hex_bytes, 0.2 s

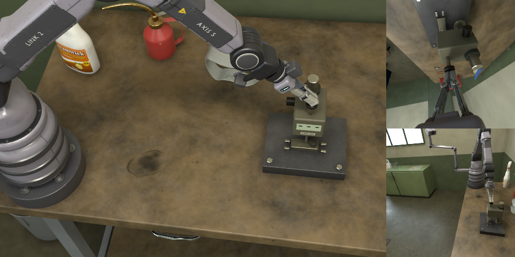R 155 855 646, 63 77 1, -1 -1 100, 0. Camera 1068, -7 82 56, 100 9 0

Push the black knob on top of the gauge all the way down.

8707FE88E800800800FFF
